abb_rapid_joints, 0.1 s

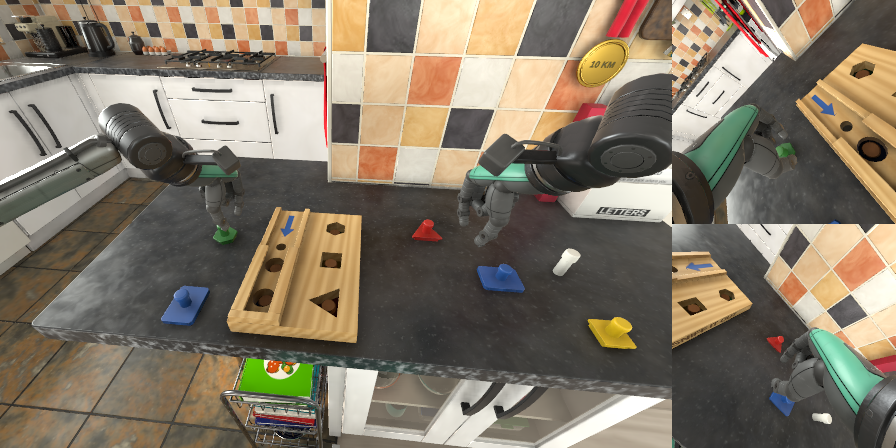R joints 110 81 -92 132 72 -71 49, 446 -246 139, 1 0 -100, 100 9 1, 17, tips 14 25 125, 15 69 126, 6 43 74, -10 40 66, -21 39 60. L joints 78 49 -66 102 61 -71 32, 573 150 85, 0 0 -100, -95 32 0, 18, tips 15 -24 124, 15 -70 126, 6 -44 74, -10 -40 66, -21 -39 60. Torso joints 251. Base. Camera 140 -8 414, 77 -7 -64, -9 -100 1
T_ROB_R: MoveAbsJ [110.2,81.4,-91.7,131.9,72.0,-71.3,48.6], vmax, fine, tool0;
T_ROB_R: g_MoveTo 16.5;
T_ROB_R: Set_thumb [14.5,24.6,124.6];
T_ROB_R: Set_index [14.9,69.0,125.7];
T_ROB_R: Set_middle [5.9,43.2,74.1];
T_ROB_R: Set_ring [-10.0,40.4,66.0];
T_ROB_R: Set_little [-21.5,38.8,59.9];
T_ROB_L: MoveAbsJ [78.4,48.8,-65.7,102.1,61.1,-70.7,31.8], vmax, fine, tool0;
T_ROB_L: g_MoveTo 17.9;
T_ROB_L: Set_thumb [14.7,-23.8,124.3];
T_ROB_L: Set_index [15.3,-69.9,125.5];
T_ROB_L: Set_middle [6.4,-43.6,74.3];
T_ROB_L: Set_ring [-9.5,-40.3,65.5];
T_ROB_L: Set_little [-21.4,-39.2,59.7];
Set_torso [251.4];
Set_base [0.0,0.0,0.0];

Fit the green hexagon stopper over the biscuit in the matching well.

T_ROB_R: MoveAbsJ [110.2,81.5,-91.6,132.0,72.0,-71.4,48.6], vmax, fine, tool0;
T_ROB_R: g_MoveTo 17.1;
T_ROB_R: Set_thumb [14.4,25.2,124.7];
T_ROB_R: Set_index [14.7,68.5,125.6];
T_ROB_R: Set_middle [5.7,43.3,74.4];
T_ROB_R: Set_ring [-10.1,40.5,65.6];
T_ROB_R: Set_little [-21.2,38.8,60.0];
T_ROB_L: MoveAbsJ [78.6,48.5,-64.6,94.8,64.2,-68.2,23.9], vmax, fine, tool0;
T_ROB_L: g_MoveTo 18.1;
T_ROB_L: Set_thumb [15.0,-24.2,124.3];
T_ROB_L: Set_index [15.3,-69.8,125.5];
T_ROB_L: Set_middle [6.3,-43.7,74.4];
T_ROB_L: Set_ring [-9.6,-40.4,65.6];
T_ROB_L: Set_little [-21.2,-39.0,58.9];
Set_base [0.1,0.0,0.0];
